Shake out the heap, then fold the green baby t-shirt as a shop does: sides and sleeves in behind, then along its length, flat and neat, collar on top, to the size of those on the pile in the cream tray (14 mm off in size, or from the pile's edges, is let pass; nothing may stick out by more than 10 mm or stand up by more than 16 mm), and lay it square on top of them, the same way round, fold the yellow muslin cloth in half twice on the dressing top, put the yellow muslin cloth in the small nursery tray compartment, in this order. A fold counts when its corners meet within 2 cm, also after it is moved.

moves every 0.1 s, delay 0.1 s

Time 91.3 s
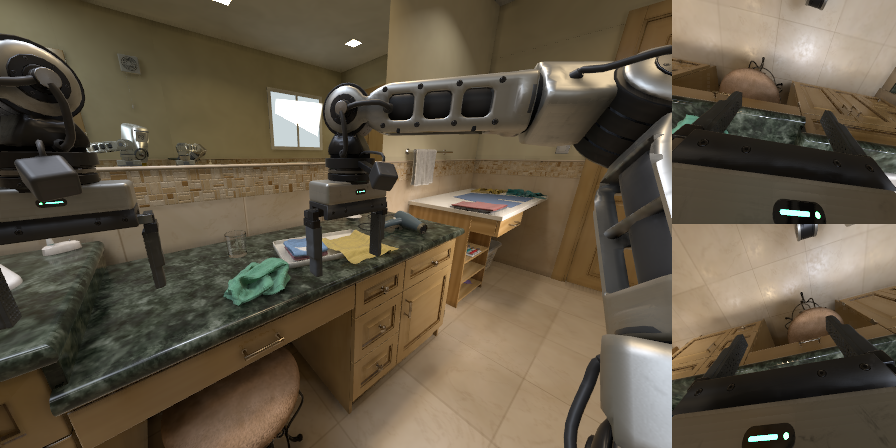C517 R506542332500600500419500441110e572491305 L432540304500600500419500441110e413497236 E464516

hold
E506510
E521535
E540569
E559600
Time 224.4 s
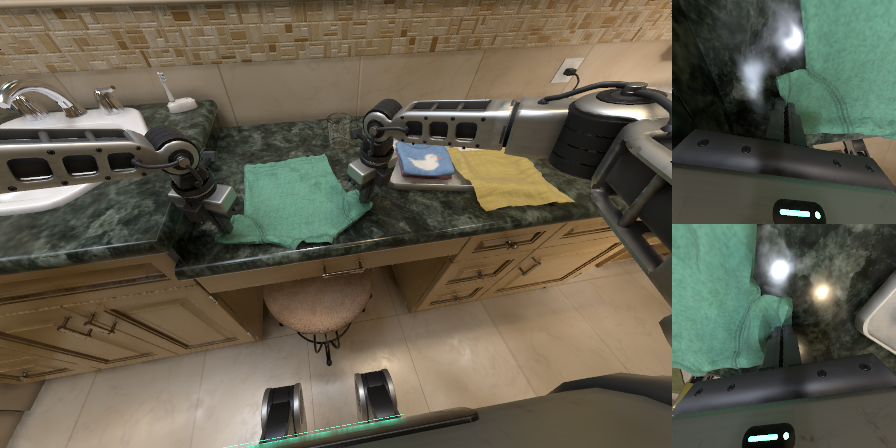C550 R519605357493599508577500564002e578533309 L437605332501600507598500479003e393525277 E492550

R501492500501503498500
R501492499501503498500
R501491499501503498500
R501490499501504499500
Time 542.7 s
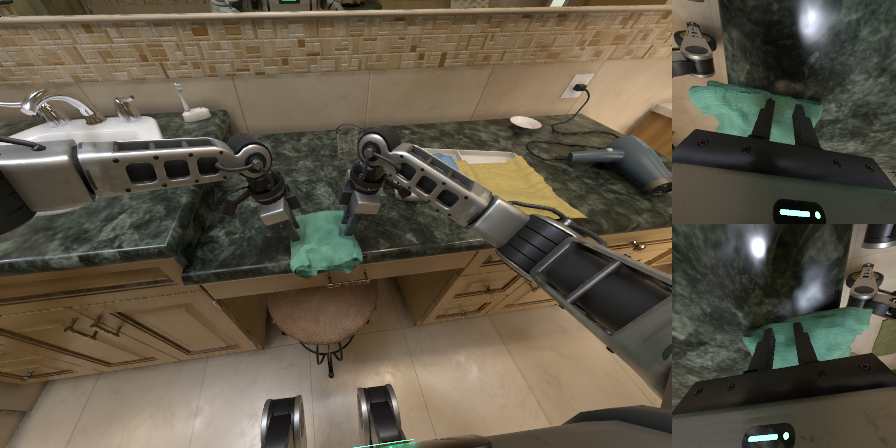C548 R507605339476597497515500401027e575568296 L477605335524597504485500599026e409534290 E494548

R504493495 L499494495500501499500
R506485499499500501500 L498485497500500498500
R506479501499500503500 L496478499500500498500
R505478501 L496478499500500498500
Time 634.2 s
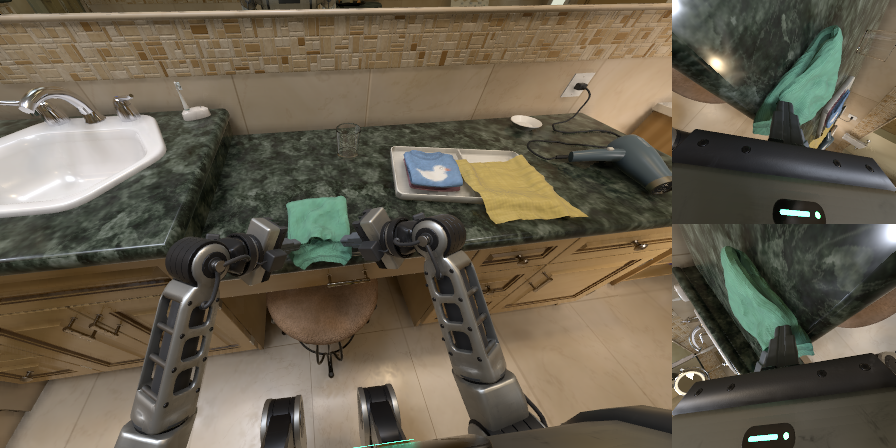C548 R505602327439564546552577462000e558603242 L479602325546564561539424552000e442603230 E494548

hold
R500500499
hold
hold
R500495500 L500495500
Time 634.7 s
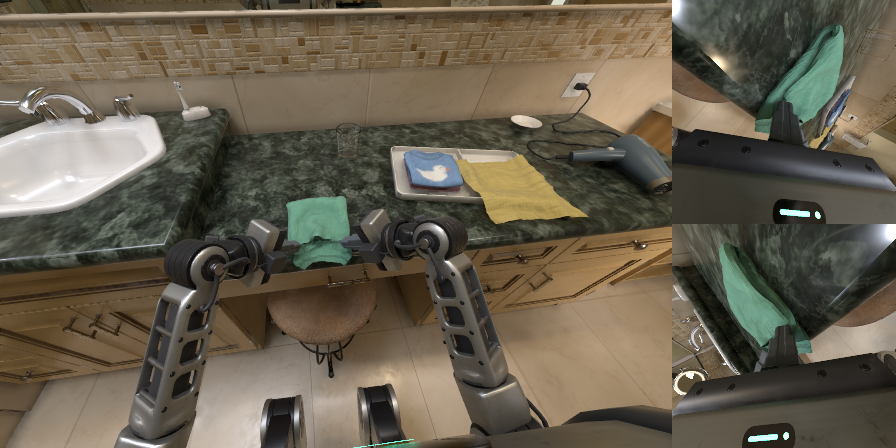C548 R505602327439564546552577462000e558603242 L479602324546564561539424552000e442603229 E494548

R500491500 L501491500
R500489500 L501489500
R499490501 L501490501
R495492507 L503492508
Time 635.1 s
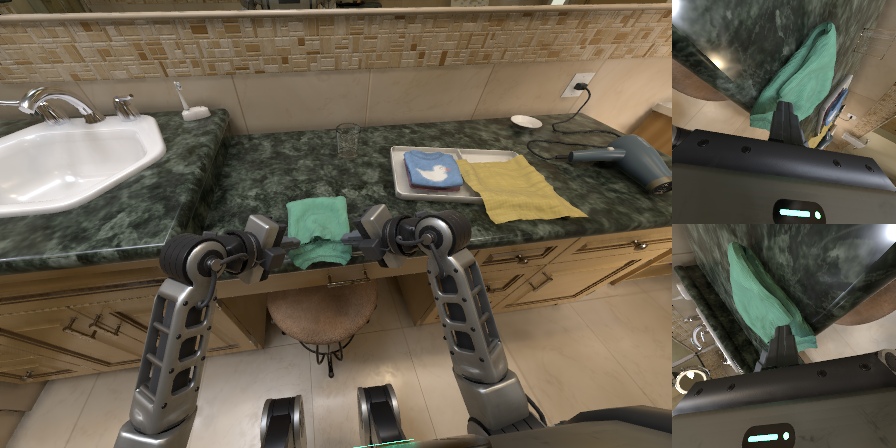C548 R505598327439564546552577462000e557603244 L479597324545564561539424552000e442603232 E494548

R492495513 L505495515
R490498516 L505497518
R491499515 L504499517
R494502510 L503503511
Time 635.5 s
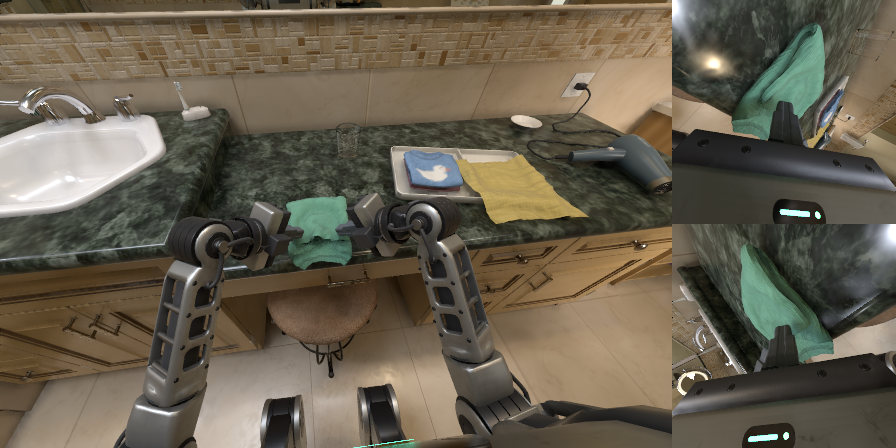C548 R501596333439564546552577462000e555601251 L481596331545565561539424552000e444602239 E494548

R498507505 L501507505
R500511502 L500511502
R500513501 L499513501
R500512501 L500512501
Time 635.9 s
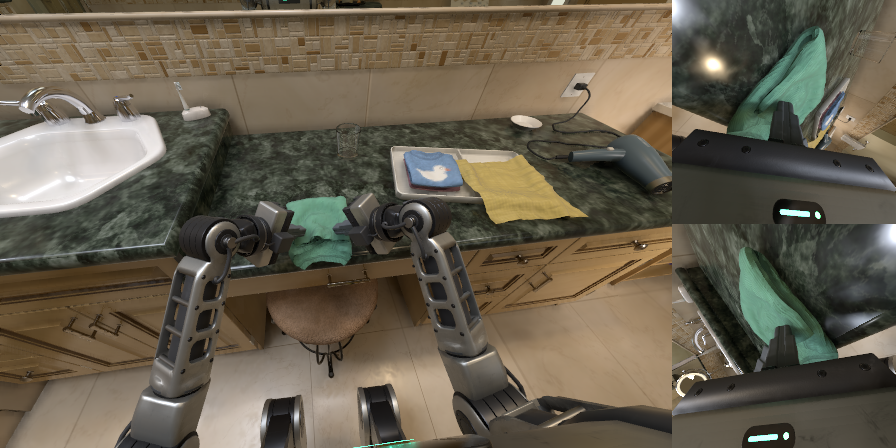C548 R501600334439564546552577462000e555602250 L482600333546564561539424552000e444602238 E494548

R500509500 L500509500
R501505498 L499505498
R502502496 L499502496
R503500494 L499500494
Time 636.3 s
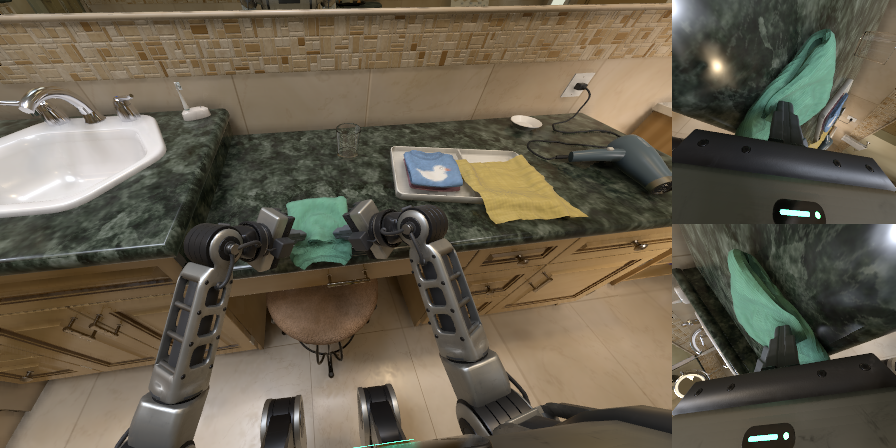C548 R501603334439564546552577462000e555602248 L481603332546564562538423552000e444602236 E494548

R503500493 L499500491
R503501492 L498500490
R503501492 L498501491
R503500493 L499501493
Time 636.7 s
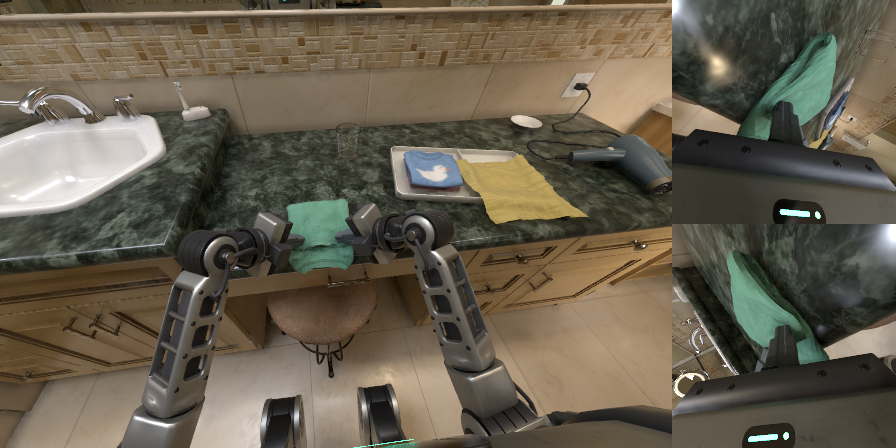C548 R502603330439564546552577462000e557602245 L481603328546564561539423552000e443603233 E494548

R502500495 L500500495
L500500497
hold
hold
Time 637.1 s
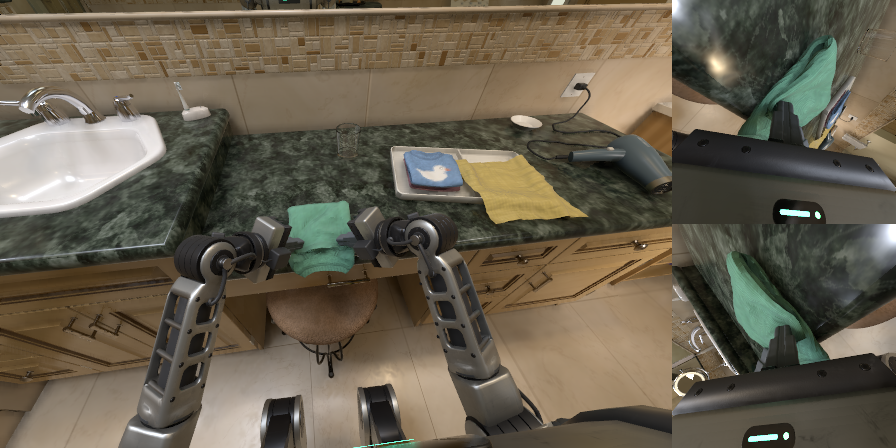C548 R503603329439564546552577462000e557603244 L481603327546564561538423552000e443603231 E494548

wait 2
R501493500 L500493500
R502485499500500501500 L500485499501501499500
R502482499501500502500 L500481498502500498500
R502483498502500502510e497500502 L499483496503500498510
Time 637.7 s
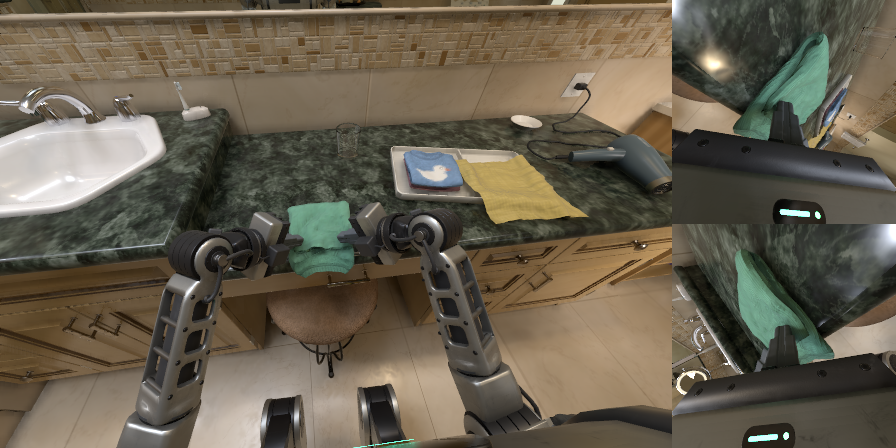C548 R504598329438563546551578462000e557602246 L481598326547563562538422550000e443603233 E494548

R504487494503500503506e499500494 L499487493503500498506
R506490490503500504500 L498491489504499497506
R508492485504501505505 L497493483505498496500
R510494481505502506515 L495494478506498496515
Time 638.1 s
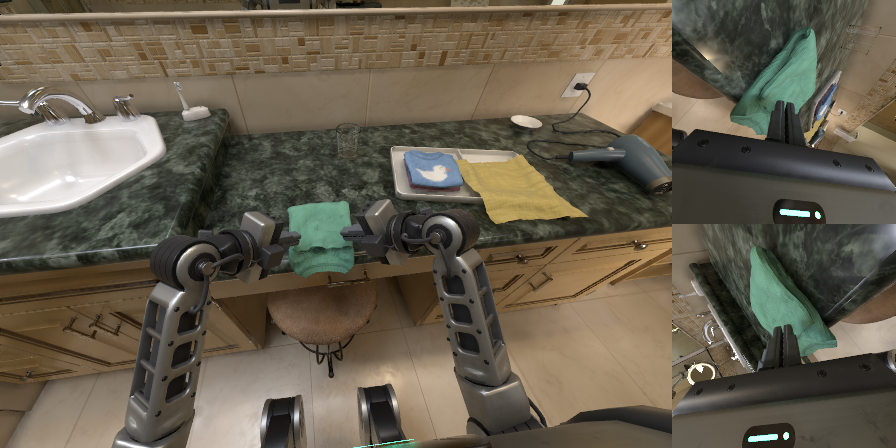C548 R506593325435557550546582466002e558603240 L480593321548557566534418546008e442603227 E494548

R511495478505502507500 L495494476507498495500
R512495477506502508508 L495495475508498494508
R512495479506502508500 L495496477508498494500
R510497481506502508508 L495497479508498495508
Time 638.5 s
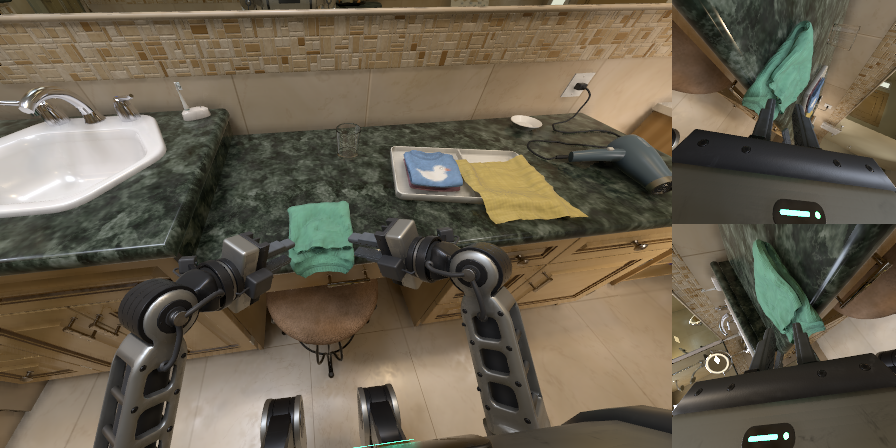C548 R511591315431545556536589472025e562602223 L477591311550545574525411538025e441601208 E494548

R508501484506501508500 L496500482509499495500
R508505486507501508508 L496505484509499494508
R508510488507501508500 L497510486509499493500
R507514488508502509509 L497514487510498493509
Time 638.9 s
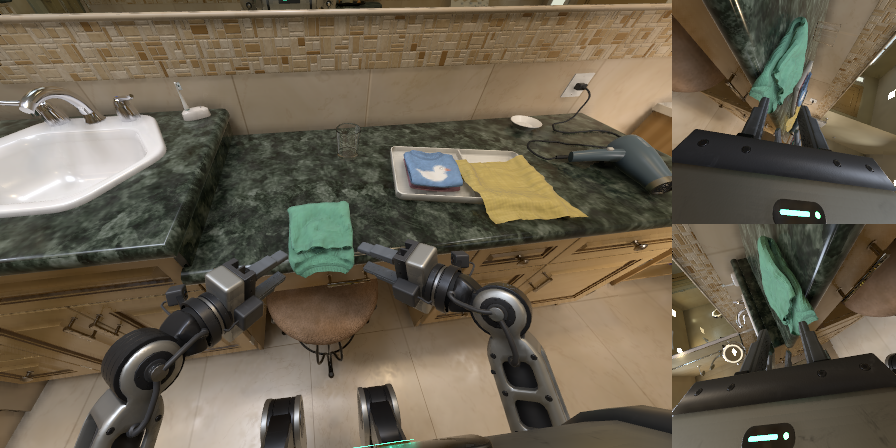C548 R515593309427531561524595480041e566596207 L476593304552531579517405526041e436595192 E494548

R507517489508502509500 L497517488510498494500
R507519490506501508506 L496518489509499495506
R505518493505501506500 L496517492507499496500
R503515496504501504505 L497515495504499497505
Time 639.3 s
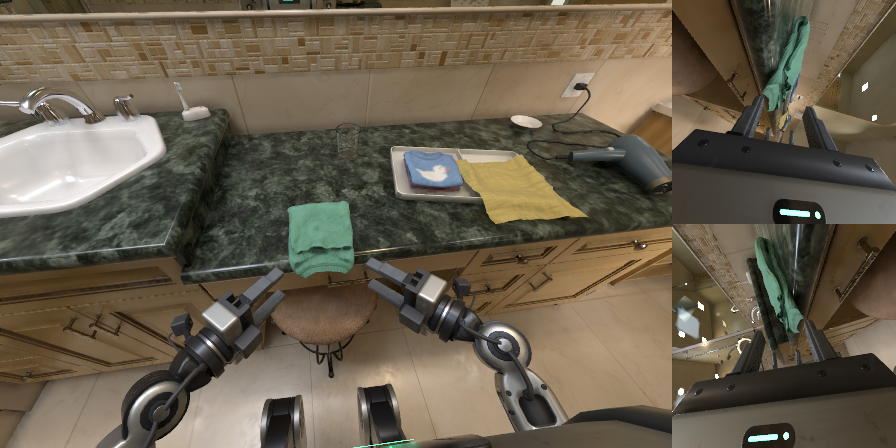C548 R517600305426516565512599489056e571591198 L474600299553516583509401514056e420587186 E494548

R499512500 L500512501
R496509504500500500503 L503510505501500500503
R493507505 L504507507
R493505505 L504505507
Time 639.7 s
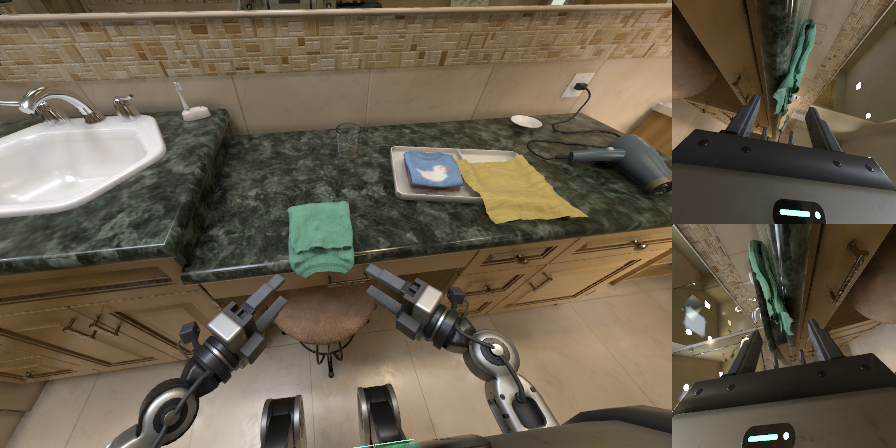C548 R516604306426514566511599491064e569592198 L475604300552514584508401512064e415587190 E494548

R496503503 L503503504
L502501501
hold
hold
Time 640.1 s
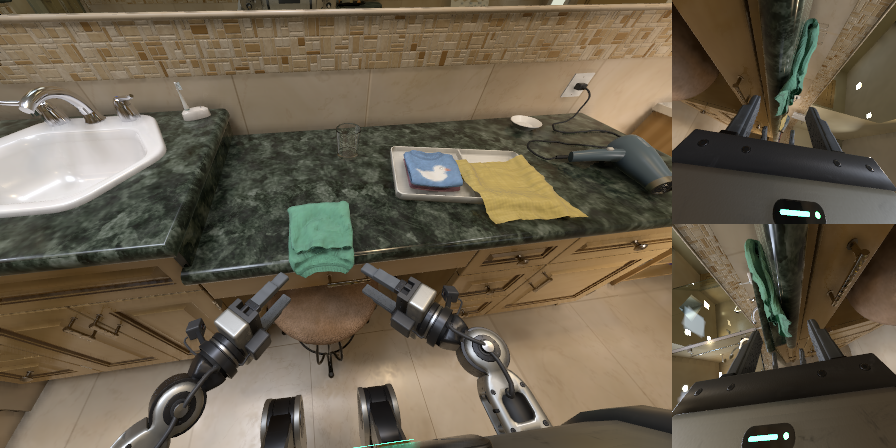C548 R515605307426515566511599490064e568592199 L476605302553514584508401512064e416588191 E494548

R495501504 L503501506
R490502509 L506502511
R486502513 L509502516
R485503514 L511502518
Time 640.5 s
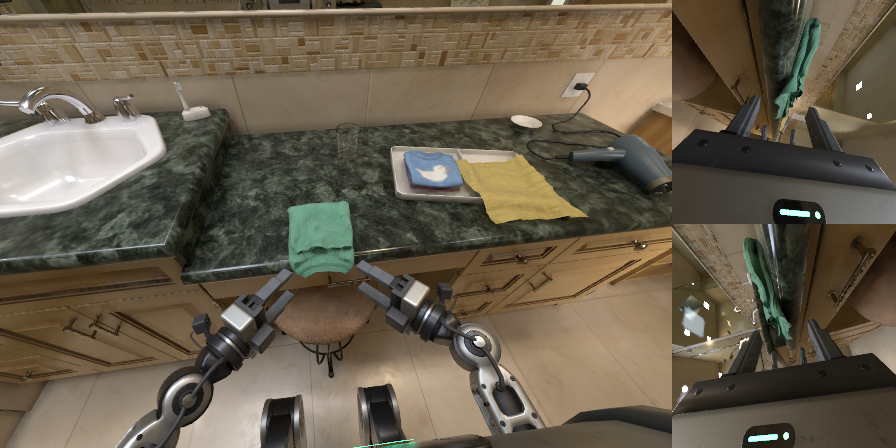C548 R511606310426515566511599491064e566594203 L478606306553514584508401512064e422592193 E494548

R485503514 L511503518
R485503513 L511503517
R488502510 L508503513
R492502506 L506502509
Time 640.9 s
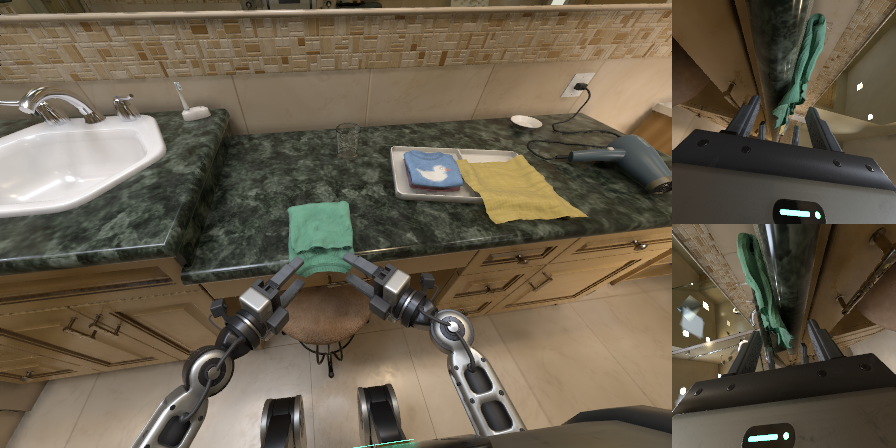C548 R505607315426515566511599491064e562598209 L483607313553514584508401512064e430597199 E494548

R496501503
L501500501
hold
R500500500500500500487 L500500500500500500487
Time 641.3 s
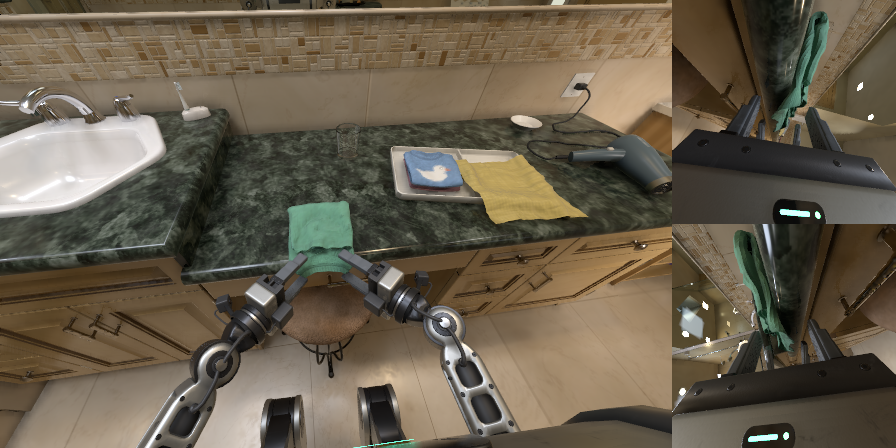C548 R504607316426515566511599491064e561598210 L484607314553514584508401512064e431597200 E494548

hold
R500499500
L499499500
R500500500500500500479 L499499500500500500479
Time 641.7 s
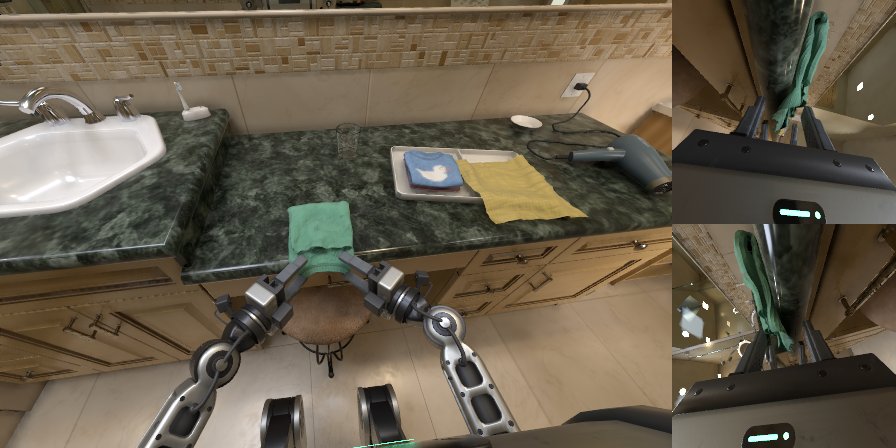C548 R504607316426514566511599491051e561598210 L484607314553514584508401512051e431597200 E494548

R500500500
R500499500500500500490 L500499500500499500481
R500498500500500500490
R501499500500500500490
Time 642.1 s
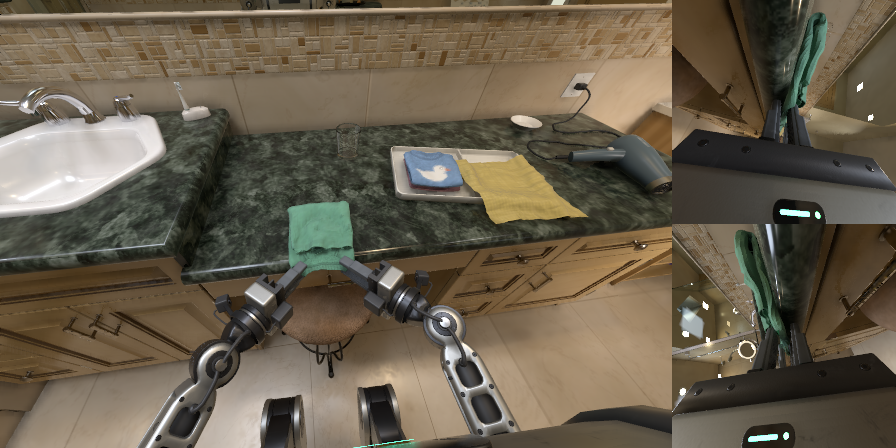C548 R504607316426514566511599490020e561598210 L483607314552514584508401512011e432597199 E494548

hold
R500500500
hold
R500500500500500500495 L500499500500500500495
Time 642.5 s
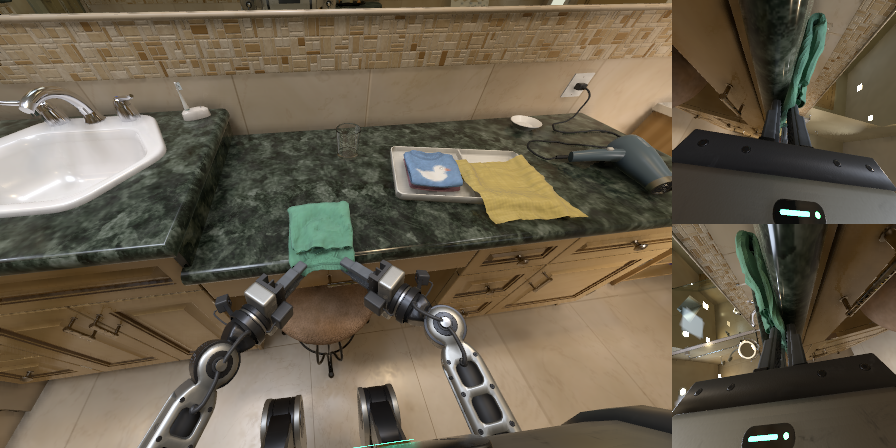C548 R504607316426515566511599490010e561598210 L483607314552514584508401512011e432597199 E494548

R500500500500500500495 L500499500500500500495
hold
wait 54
R501501497 L501500497
R501501494 L501500494
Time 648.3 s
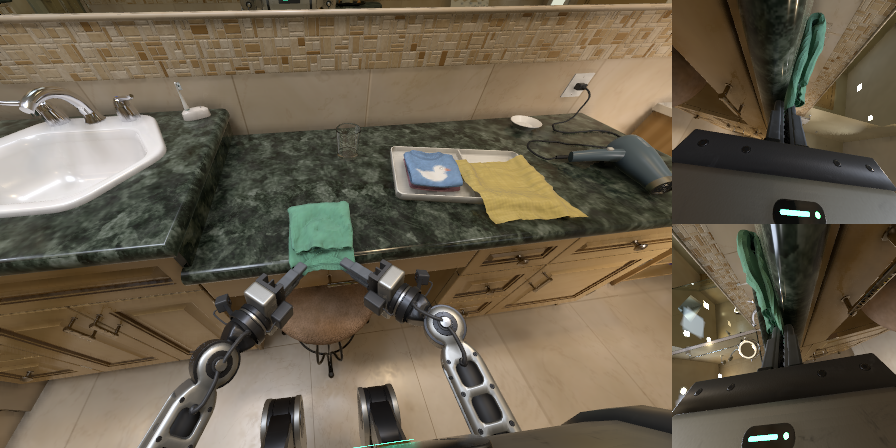C548 R504606316426514566511599491004e561598209 L483606314552514584508401512003e433597199 E494548

R501501492 L501500491
R501500490 L501499490
R502500489 L502499489e493495492
R502500489 L502499489e492495492
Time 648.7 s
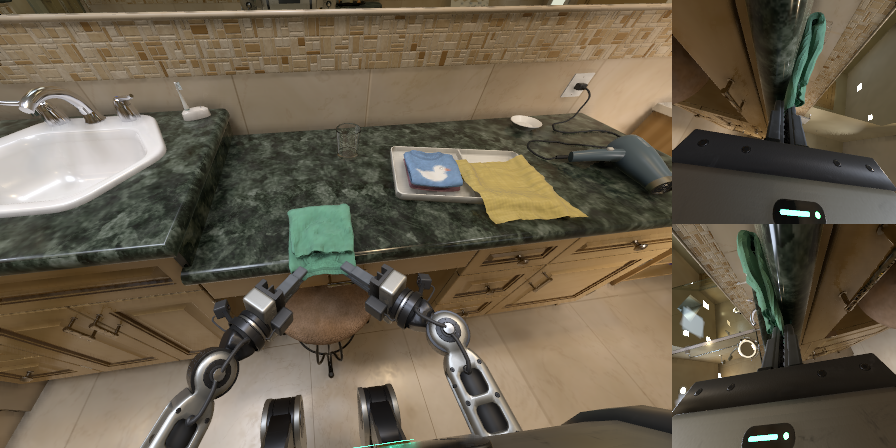C548 R505606312426514566511599491004e562596205 L484606310552514584508401512003e431595195 E494548

R502499490 L502500488e495495491
R501499489 L502500488e497495490
R501499490 L502499489e497495491
R501499491 L501499490e497495492
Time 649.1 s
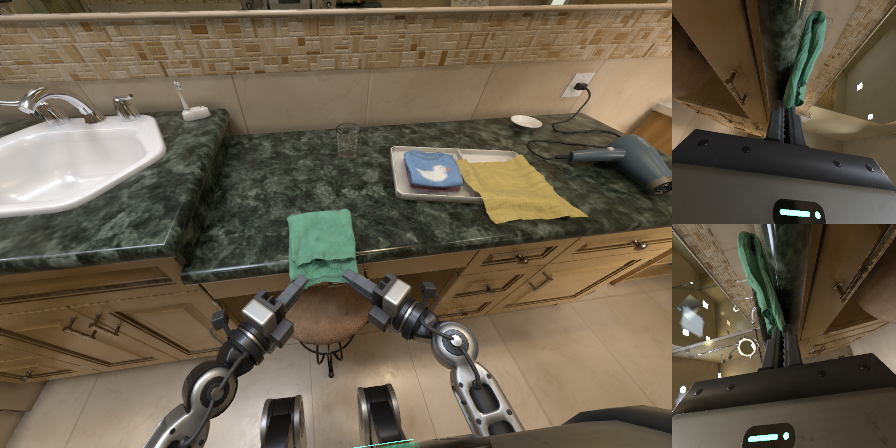C548 R506606308426515566511599490004e563594201 L485606305552514584508401512003e430593191 E494548

R501500492 L501500492e497496494
R501500494 L501500493e498497495
Le499498497
R500500499
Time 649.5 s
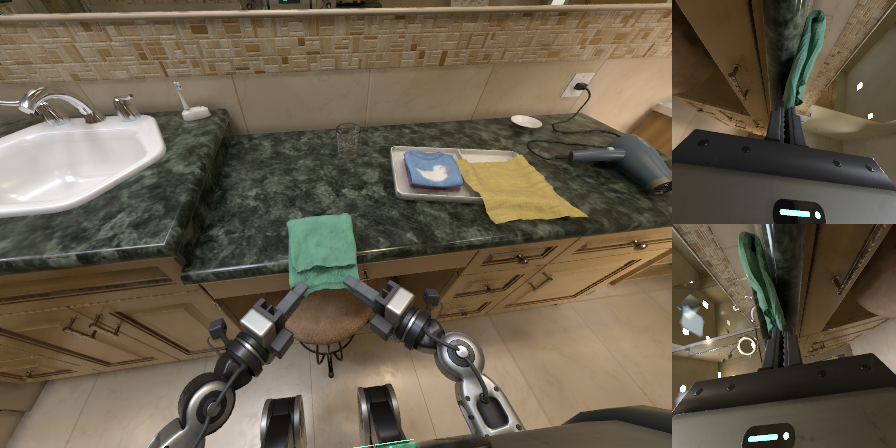C548 R506606305426515566511599490004e564592199 L485606302552514584508401512003e429592189 E494548

hold
R500500500
L500500500500500500513
L500501500
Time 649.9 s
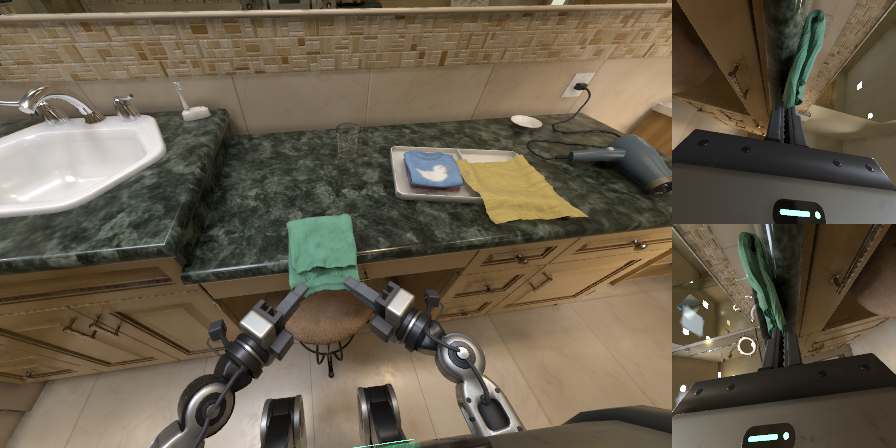C548 R506606305426515566511599490004e564592199 L485606302552514584508401512016e429592189 E494548

L500502500500500500525
L500503501
L500503501500501500524
L500503501
